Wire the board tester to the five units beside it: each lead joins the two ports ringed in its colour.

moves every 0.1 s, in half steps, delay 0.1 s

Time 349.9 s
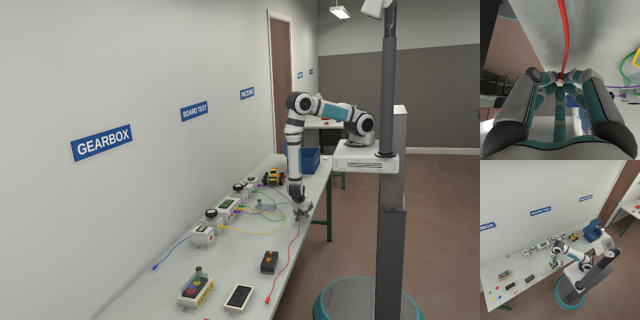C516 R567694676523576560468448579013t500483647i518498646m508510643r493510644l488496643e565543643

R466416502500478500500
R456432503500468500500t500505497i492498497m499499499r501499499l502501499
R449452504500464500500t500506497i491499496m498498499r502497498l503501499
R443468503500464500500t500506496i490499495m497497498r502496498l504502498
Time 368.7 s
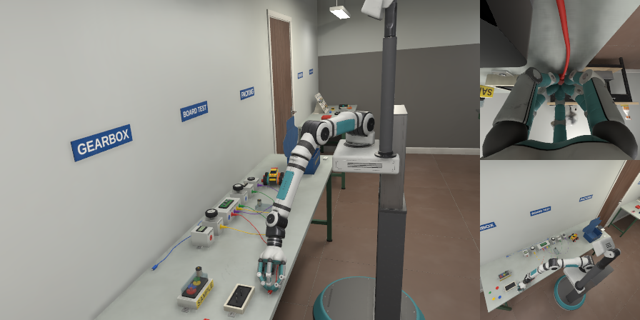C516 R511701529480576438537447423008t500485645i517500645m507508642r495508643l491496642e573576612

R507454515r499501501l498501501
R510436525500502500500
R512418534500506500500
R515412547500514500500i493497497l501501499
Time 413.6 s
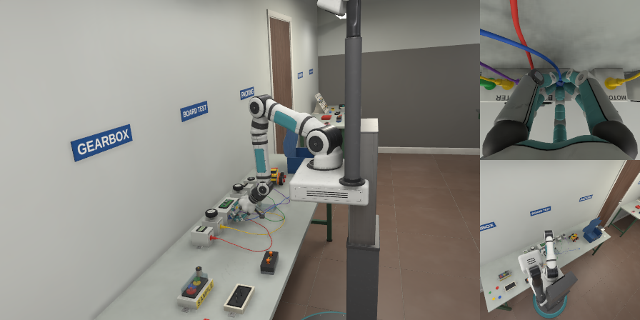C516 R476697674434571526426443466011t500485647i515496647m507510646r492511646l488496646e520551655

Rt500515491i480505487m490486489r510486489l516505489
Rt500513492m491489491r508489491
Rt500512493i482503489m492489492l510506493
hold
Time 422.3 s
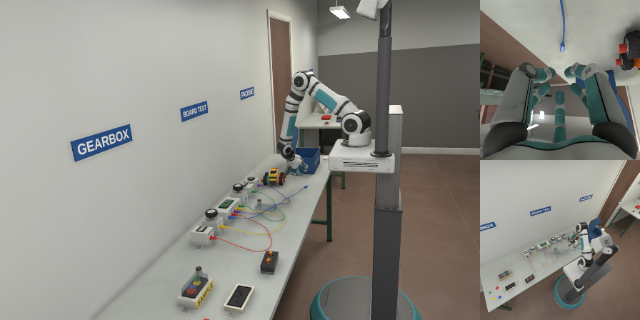C516 R580673772543577548498448586036t500474647i525492647m516521646r485521647l475492647e580530718

hold
hold
hold
hold
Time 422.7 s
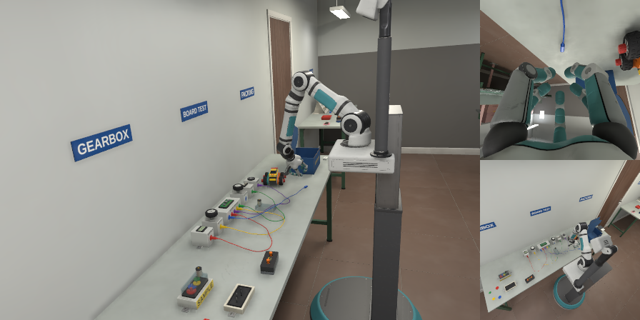C516 R580673772543577548498448586036t500474647i525492647m516521646r485521647l475492647e581530718

hold
R508508506
R514522517
R524538529500502500500
R530552540500504500500
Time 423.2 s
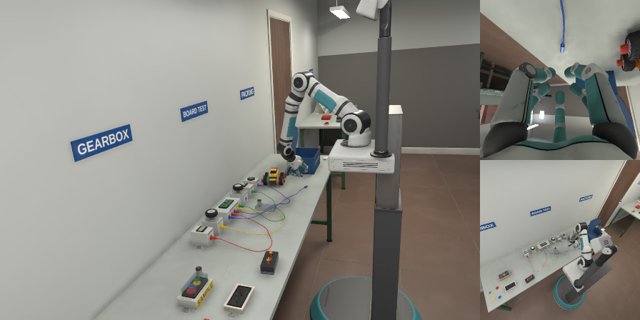C516 R582677774543577548498448585036t500474647i525492647m516521646r485521647l475492647e580534723

R537564548500506500500
R538570549
R531564537501502502500
R519552523501502502500
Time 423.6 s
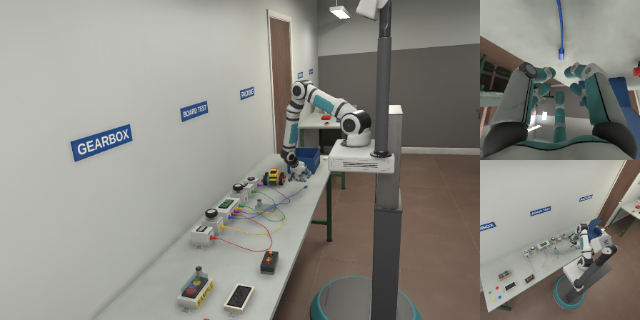C516 R589692785545577546501448586036t500474647i525492647m516521646r485521647l475492647e581548734

R509538511
R505528503
R503518500
R502512499
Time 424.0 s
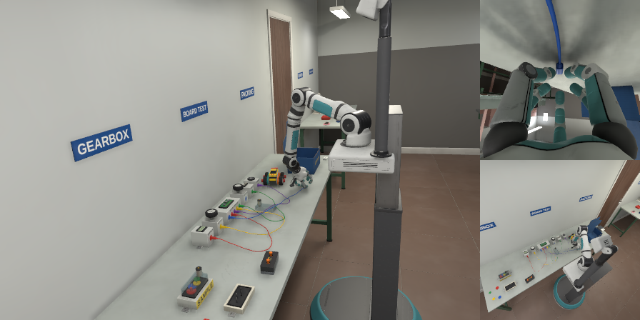C516 R591700787545577546502448585036t500474647i525492647m516521646r485521647l475492647e581554737

R502504499
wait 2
Rt500499500
hold
R500500497
hold
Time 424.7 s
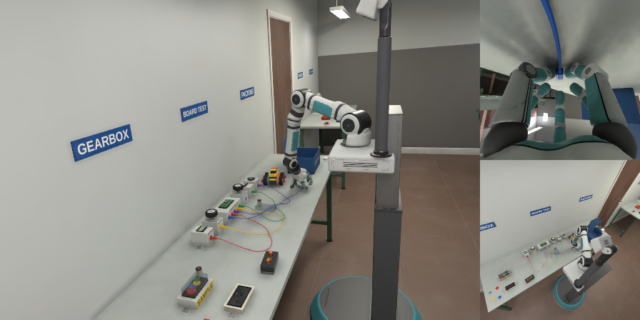C516 R591701787545577546502448585036t500475646i525492647m516521646r485521647l475492647e581555737

Rt500498501
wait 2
R500502497t500502501i497501500m498498500r502497500l503501500
R500504497t500506500i494502500m496495500r504494500l507502500
R500506497t500508500i491503500m494492500r506492500l510503500
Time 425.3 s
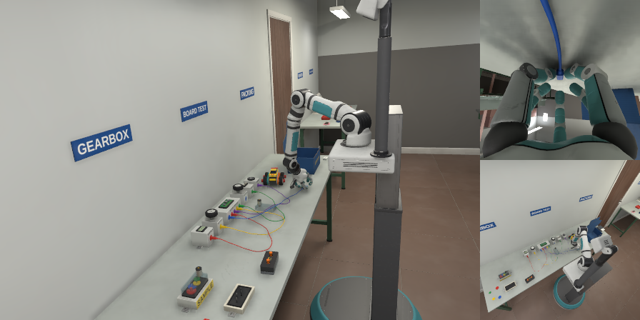C516 R591702787545577546502448585030t500478646i522493646m514520647r486519647l478493647e581556737

R499506498t500499500i500499500m497496500r503496500l505502500
R499504498i502498500m497496500r503496500l505502500
R499504498t500501499i496498498m498498498r502497498l503501498
Rt500505499i490500497m496494496r505494496l508502496
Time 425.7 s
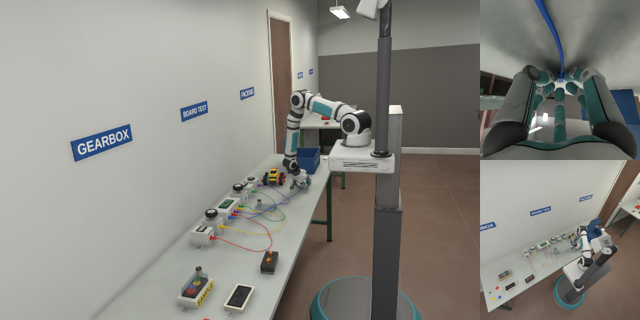C516 R591702786545577546502448585019t500482645i520497646m510514646r490513647l485495647e580556737

Rt500508498i486501495m493491494r507491493l511503493
Rt500507497i486500494m494491494r506492494l510503494
Ri486498494m496494496
Rt500504498i489498495m498498498r502497498l503502498
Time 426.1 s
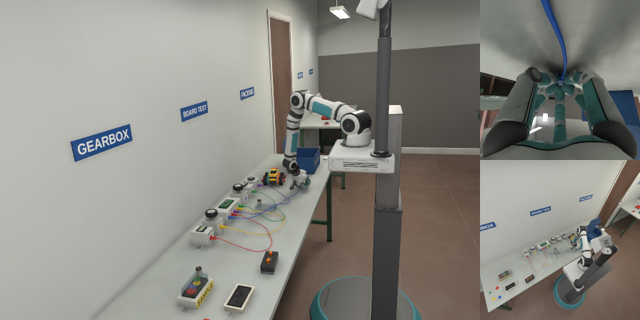C516 R590703786545577546502448585007t500485644i517500645m507508642r494508642l492496642e580557737

Rt500501500i493497498m500502501r499501501l498501501
R502490499i495496498m501503501r499502501l497501501
R500482497t500501500m501502501
R496468495
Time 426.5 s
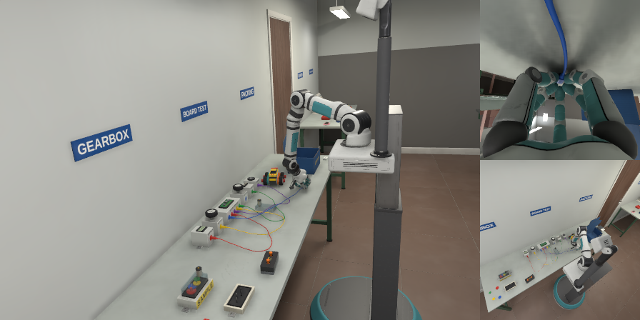C516 R590701786545577546502448585012t500483646i518499645m508510643r493510644l489496644e580555736

R492454494
R487432490500494500500
R482416484500488500500
R471418477500478500500
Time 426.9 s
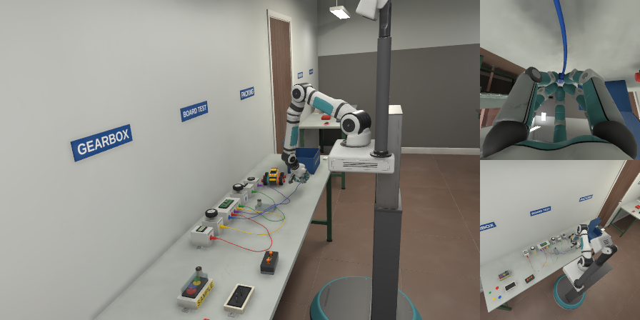C516 R587687784542577548498448585012t500483646i518499645m508511644r493510644l489496644e582542730

R461430472500470500500t500503498i493497497m499499499r501498499l502501499
R455450467500466500500i494497498m499500500r500499500l500501500
R452468467500464500500
R452482467502464499500t500502499
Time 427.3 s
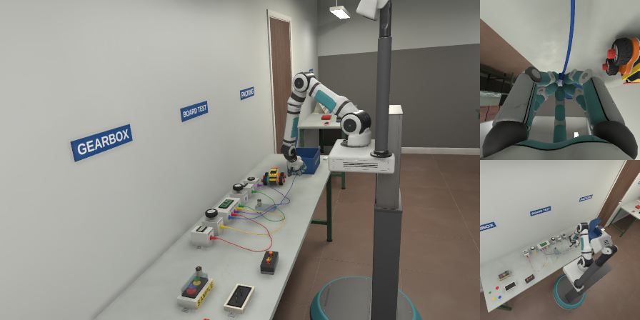C516 R577676778529577557476448582012t500483646i517499645m507511644r493510644l489496644e582531721

R452492467500464500500
R455498467500464500500
R457498470500464500500
R459500472500466500500
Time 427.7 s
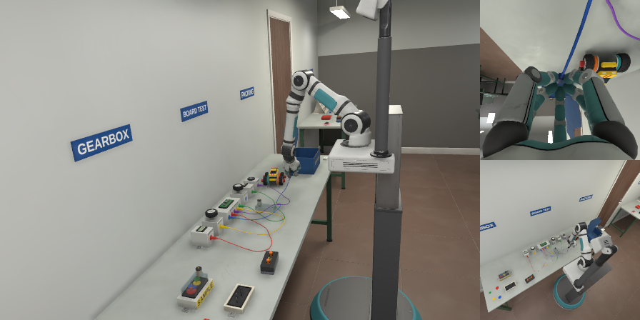C516 R565675771512576563454448572013t500483646i517499645m507511644r493510644l489496644e579528715

R459500472500466500500
R460500471498464501500
R461500472498464501500
R463500474500464500500
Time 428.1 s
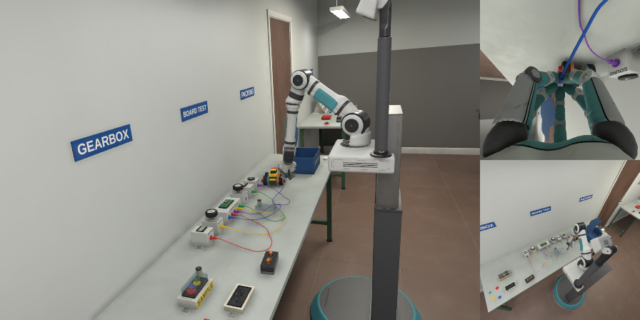C516 R556675764495577564436448557013t500483646i517499645m507511644r493510644l489496644e577528711

R461500475500464500500
R461500475498464501500
R461500475498464501500
R463498474501464502500
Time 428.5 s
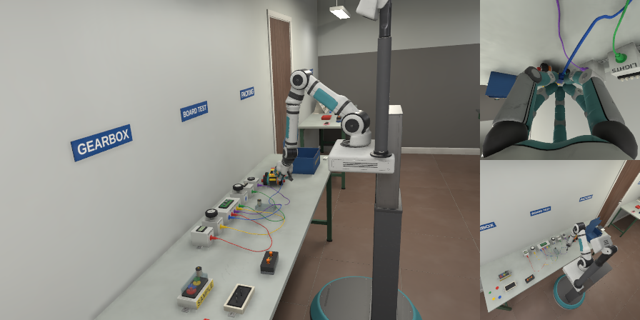C516 R546675758478577560423449538013t500483646i517499645m507511644r493510644l489496644e577527710

R463498474501464502500
R460500473498464501500
R460500473498464501500
R460500473500464500500t500504498i493497498m499498499r501498499l502501499
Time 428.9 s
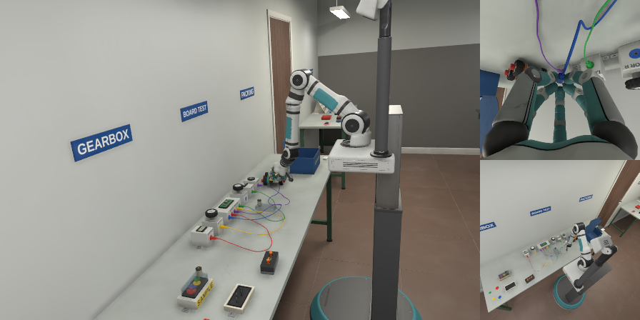C516 R536675752462577552416448515013t500483646i517499645m507511644r493510644l489496644e576527709

R458500475500464500500t500503499i495497499m500499500r501499500l501500500
R456500474498464501500
R454500473498464501500t500504498i493497497m499499499r501498499l501501499
R452500470500464500500t500505497i491498496m498498498r502497498l503502498
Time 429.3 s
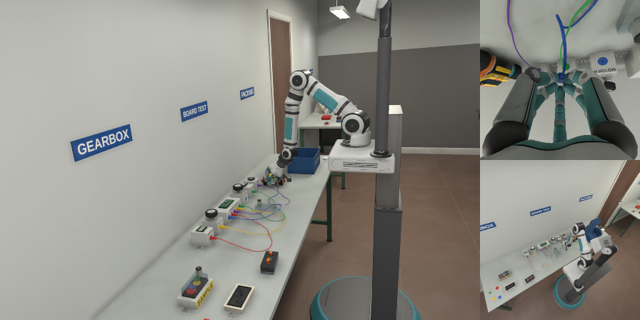C516 R525676746449577539415448492012t500483646i517499646m508510644r493510644l489496644e576528709

R450500468500464500500t500506497i490499496m497497498r503496497l504502498
R446500466498464501500t500502499i495497498m500501500r500500499l499501500
R445500465498466501500t500503499i494497498m500499500r500499500l500501500
R446498466500472500500t500504498i492497497m499498499r501498499l501502499
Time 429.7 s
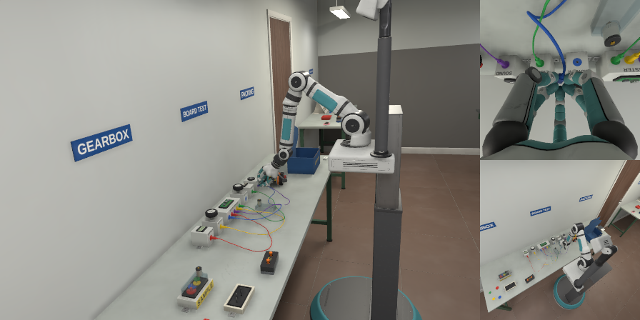C516 R513676738441577525420448469012t500483646i517500645m507510643r493510644l490496643e574530709

R453498471500476500500t500503498i493497497m499499499r501499499l501501499
R467500478498484501500t500502499i495497498m500501500r500500499l499501500
R479500484498490501500
R488498492
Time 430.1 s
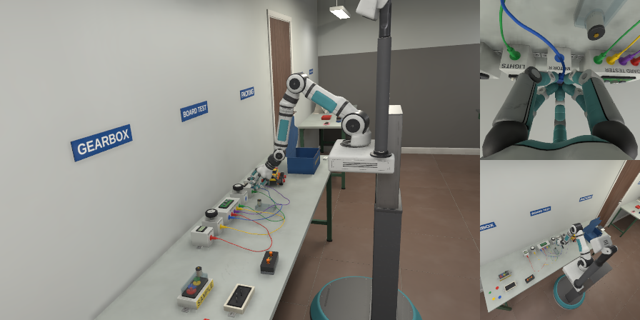C516 R504677732438577516425448459012t500483646i517499645m507511643r493510643l489496643e571532707

Rr500499500
hold
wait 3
R503496503
hold
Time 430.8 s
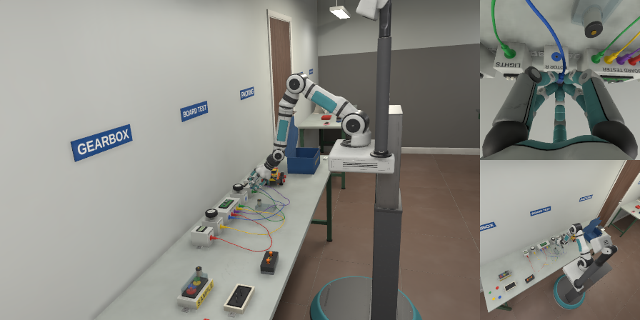C516 R504677732438577516425448459013t500482646i517499645m507511643r492510644l489496644e571532707

hold
hold
R501504502497498503500
R503512503491498505500
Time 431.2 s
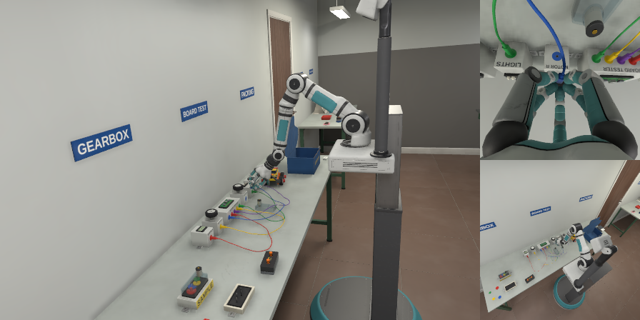C516 R504677732437577515426447459013t500482646i517499645m507511643r492510644l489496644e571532708

R502518506482500507500
R502522509476500509500
R502522509472498510500
R504524507468498511500
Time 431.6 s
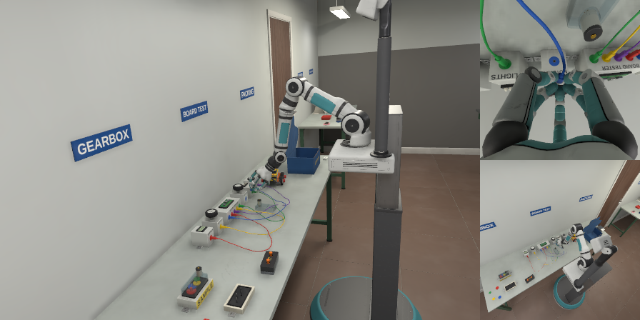C516 R503682733433574502429437468013t500482646i517499645m507511644r492510644l489496644e571538715

R504524507465498511500
R504524507465498511500
R501524507465498511500
R501524507465498511500
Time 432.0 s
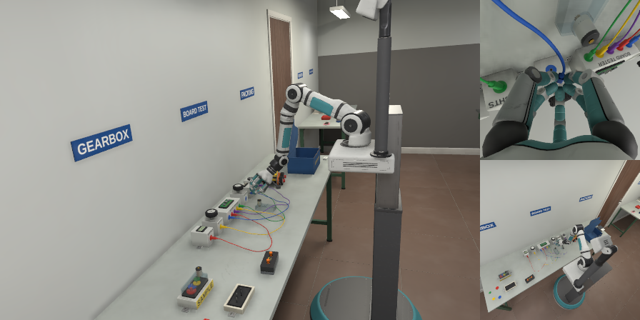C516 R503687735427566482435425486013t500482646i517499645m507511644r492510644l489496644e573549725

R501526507468498511500
R501528507471498509500
R495528507479498507500
R489526506490500503500
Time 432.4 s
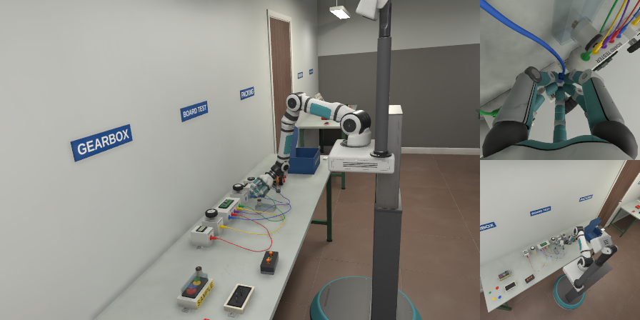C516 R502693736424556468440420502013t500482646i517499645m507511644r492510644l489496644e574562733

R487518506496500501500
R484508506
R487502506
R491498505
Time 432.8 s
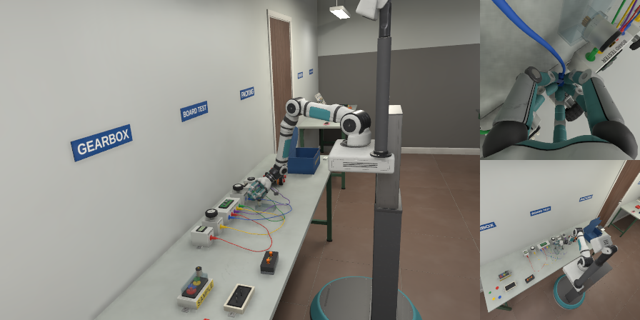C516 R499696737423555467441420504013t500482646i517499645m507511644r492510644l489496644e573566733

hold
R500498500t500503498i494497498m500499500r501499500l501501500
Rt500504498i493498497m499498499r501499499l502501499
Rt500505497i491498496m498497498r502498498l503502498
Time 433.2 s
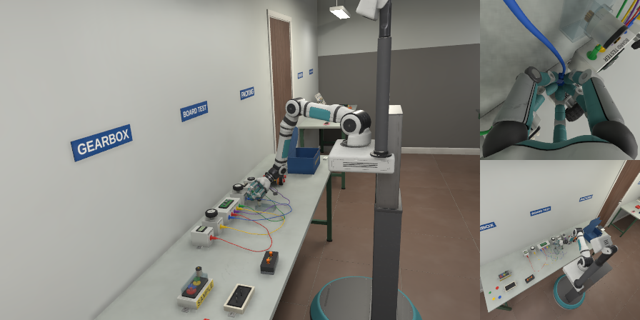C516 R498696738423555467441420504012t500483646i517499645m508510644r494509643l489496644e572566733

Rt500507497i489499495m497496497r503496497l505502497
R497498500501502502500t500511495i484500492m493491494r506492494l510504494
R496498501502504506500t500511494i483500491m493491493r506491493l510505493
R496500501503508510500t500512493i482500490m492490493r507490493l510505493
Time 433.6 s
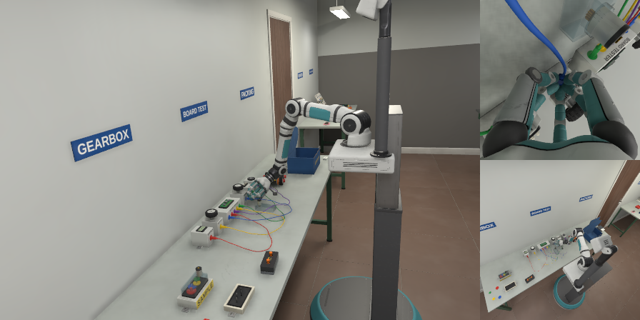C516 R498696738422554468442419504007t500485645i516501645m506508642r495507642l493495642e572567733

R494500502506512513500t500513492i480501488m492489491r508489491l511506491
R493498504506514513500t500514491i477501486m491488490r509488490l513507490
R493496504506514513500t500515491i476502485m490488489r510487489l514508489
R491496502506512513500
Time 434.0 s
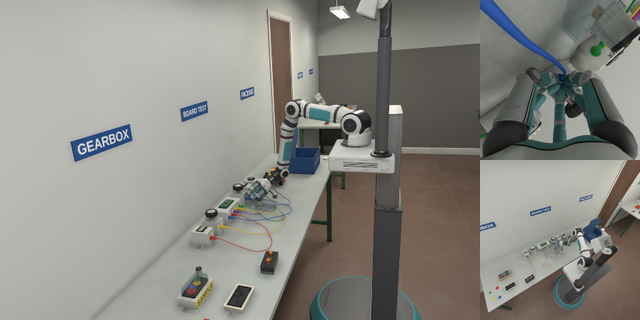C516 R498696738415548478450414506005t500485644i515501644m506507641r495506642l495495641e571569733

R490498503505510512500i477501486
hold
hold
R494496502
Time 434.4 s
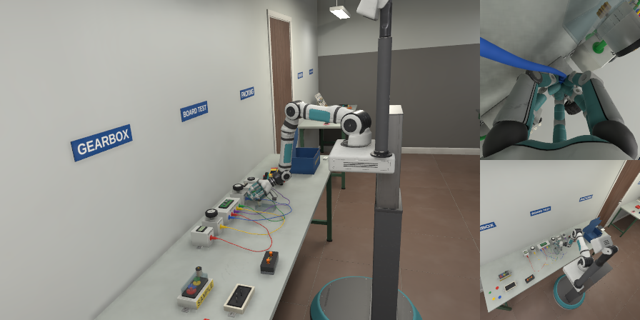C516 R497696738412544482454411506005t500485644i515502644m505507641r494506642l496496640e571570732

R496496501
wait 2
R497496500t500508496i488500494m496494496r506493495l506504496
Rt500501500i499500500m500499500r501500500l501500500
R497498500t500499500i501500500m500501500r500500499l499500500
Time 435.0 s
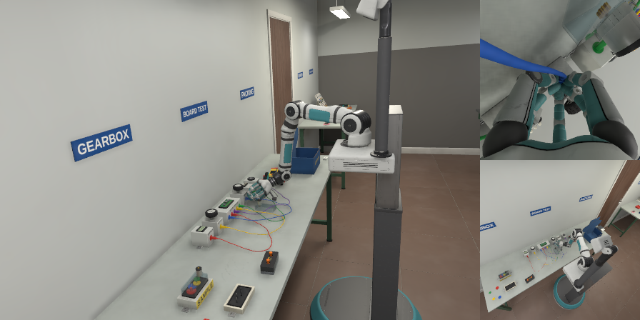C516 R497696738412544482454411506007t500485645i516502644m505507642r493507643l495495641e571570732

R499498498m500501499r500500499
R506498495496502495500t500500499i499499499m500500499r500500499l499500499
R514500491493504488500t500500499i500499499m500501499r500501499
R518502488492506484500t500497499i503498499m503503500r498503499l496499500
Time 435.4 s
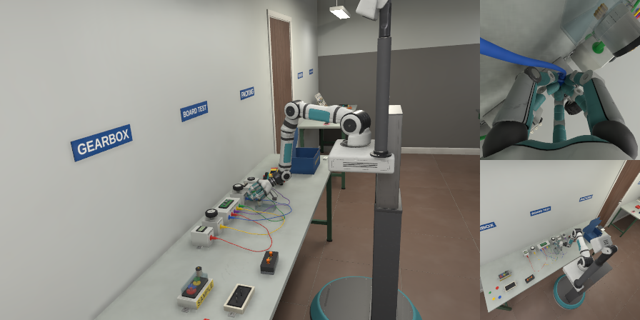C516 R498697738414547482451413509011t500482645i518502645m505509641r491508643l493494641e571568732

R517502486492506484500t500496500r499503500
R509500492i503496501m504505503r497505502l492499503
R505500496497500497500t500497501i502495502m505506504r497506503l490499504
Rt500498501i502494502m505506504r497507503l490499504
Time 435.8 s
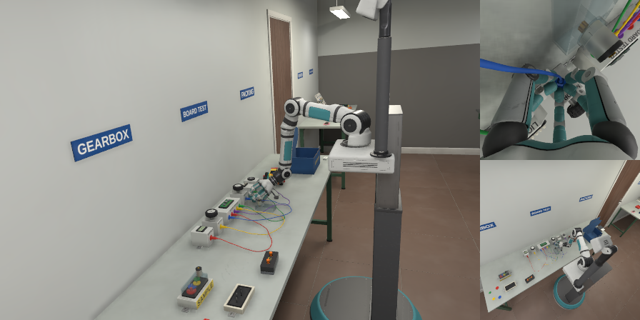C516 R501698736417553482445418514021t500478645i521498645m510514643r489513644l486493643e570565731

Rt500498501m504505502r498505502l492499503
Rt500499501i500497501m501502502r500502502l497500502
Rt500503501i496500501m498498501r502497501l503502501
R501498502t500507501i493502501m495494501r504494501l507503501
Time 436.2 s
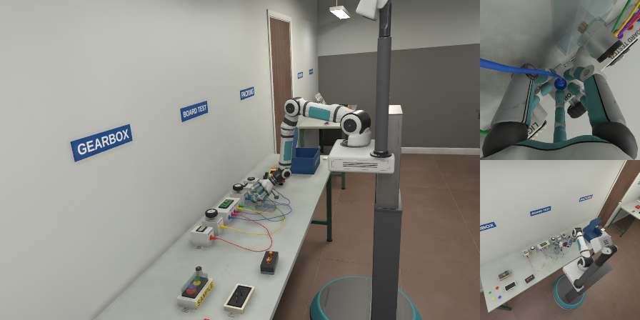C516 R500697736417553482445418514027t500477646i521493646m513517646r488517647l480493646e570565731

Rt500510500i490503500m497496500r503496500l509503500
Rt500505500i494502500m497496500r503495500l505502500
Rt500502499i498500499m499498499r501498499l501500499
Rt500504497i493502495m495493496r505493496l506502496
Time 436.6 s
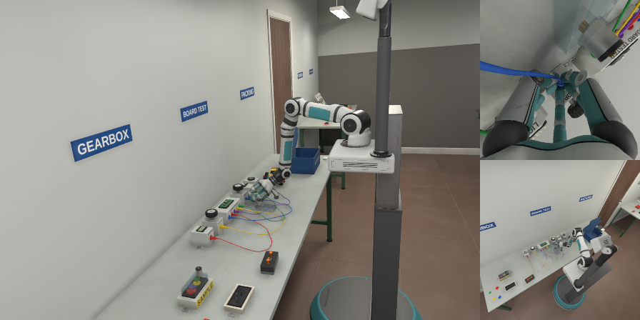C516 R500697736417553482445418514014t500485647i514496647m509512647r491512647l487496646e571565731

Rt500507496i490503493m494491494r506492494l509503494
Rt500505498i492502496m496494497r505494496l507502497
Rt500505497i491502495m496494496r505493495l507502496
Rt500506496i489503494m495492495r506492494l509503495
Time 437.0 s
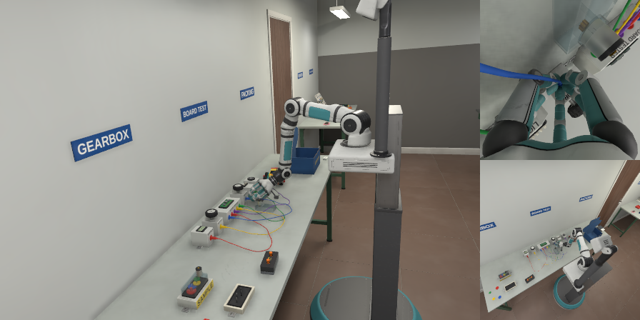C516 R500697736417553482445418514009t500487645i513497646m507510645r493510645l489496645e571565731

Rt500507496i488503493m494491494r507491493l510503494
R502498499t500508496r507490493
R497498500t500509496i486504492m493490493r508489493l512504493
R494496502t500510495i485504491m492489492r509488492l513504492
R491496505t500511494i483505490m491488491r509487491l514505491
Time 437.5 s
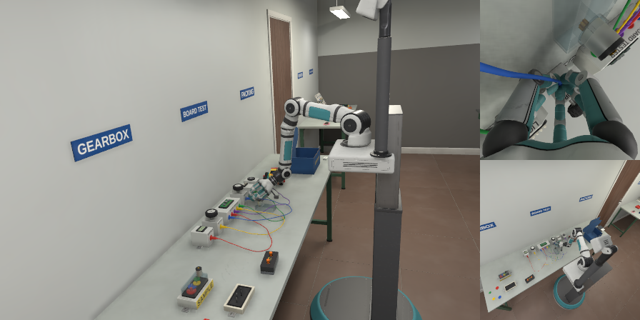C516 R500697736417553482445418514008t500487646i513496646m507509645r494509645l490496645e571565731

R488496507l514505491
R487496506
hold
hold
